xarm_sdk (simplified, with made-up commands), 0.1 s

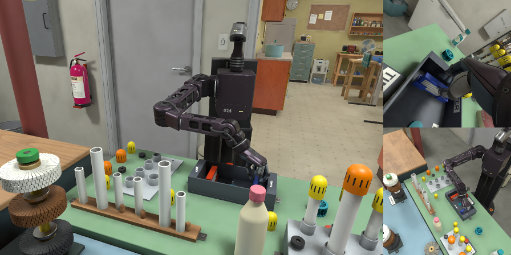R 497 63 959, 11 8 -99, 32 94 11, 20, tips 13 22 104, 21 54 105, 5 55 105, -9 36 48, -18 34 44. Base. Camera 1281 -122 1451, -93 -6 -37, -8 100 3
arm.set_servo_cartesian([497.5, 62.6, 958.6, 173.5, 4.7, 160.5])
arm.set_gripper_position(210)
arm.move_thumb(12.7, 22.1, 104.3)
arm.move_index(20.6, 54.5, 105.3)
arm.move_middle(5.3, 54.7, 104.9)
arm.move_ring(-8.7, 36.1, 48.1)
arm.move_little(-18.5, 34.4, 43.7)
base.move(0.0, 0.0, 0.0)

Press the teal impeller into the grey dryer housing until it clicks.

arm.set_servo_cartesian([498.3, 66.6, 962.1, 173.9, 4.7, 160.1])
arm.set_gripper_position(343)
arm.move_thumb(12.7, 12.1, 104.3)
arm.move_index(19.6, 66.5, 105.3)
arm.move_middle(5.3, 66.7, 104.9)
arm.move_ring(-8.7, 34.1, 54.1)
arm.move_little(-17.5, 33.4, 48.7)
